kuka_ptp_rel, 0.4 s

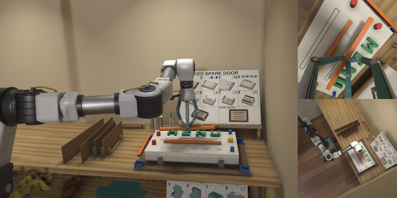R joints 84 83 -70 84 88 -94 -6, 504 -678 134, 11 2 -99, 99 11 11, 7, tips 0 -15 198, 4 6 196, -4 6 196. Torso joints 322. Base. Camera -784 -809 609, 94 23 -25, 22 -97 -6

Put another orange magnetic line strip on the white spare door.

PTP_REL {A1 3.37, A2 -0.12, A3 -8.17, A4 -2.53, A5 0.62, A6 5.01, A7 1.01}
GRIP(14.0)
SET_torso({t1 -1.3})
